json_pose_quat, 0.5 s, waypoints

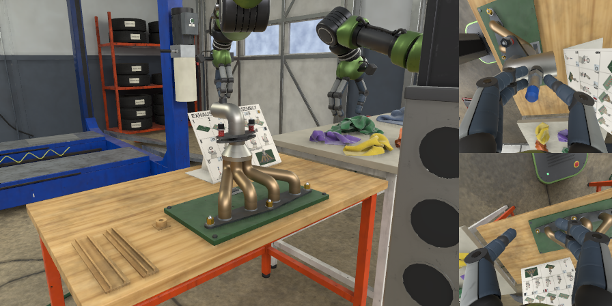R 289 -300 321, 0 1 -100, 18 98 1, 62, tips 0 -40 145, 12 39 146, -12 39 147. L 648 -121 359, -10 3 -99, 95 -31 -10, 24, tips 0 22 145, 12 -20 147, -12 -19 147. Base. Camera -268 572 453, 76 -60 -25, -62 -79 -1
{"right": {"position": [0.289, -0.300, 0.321], "rotation": [0.001, -0.089, -0.996, -0.003], "gripper": 0.062, "thumb": [0.000, -0.040, 0.145], "index": [0.012, 0.039, 0.146], "middle": [-0.012, 0.039, 0.147]}, "left": {"position": [0.648, -0.121, 0.359], "rotation": [0.042, -0.808, -0.586, 0.029], "gripper": 0.024, "thumb": [0.000, 0.022, 0.145], "index": [0.012, -0.020, 0.147], "middle": [-0.012, -0.019, 0.147]}, "base": [0.000, 0.000, 0.000]}

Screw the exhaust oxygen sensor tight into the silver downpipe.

{"right": {"position": [0.289, -0.301, 0.321], "rotation": [0.000, -0.089, -0.996, -0.002], "index": [0.012, 0.039, 0.147]}, "left": {"position": [0.647, -0.120, 0.361], "rotation": [0.023, -0.407, -0.912, 0.045], "gripper": 0.032, "thumb": [0.000, 0.025, 0.145], "index": [0.012, -0.023, 0.147], "middle": [-0.012, -0.025, 0.147]}}
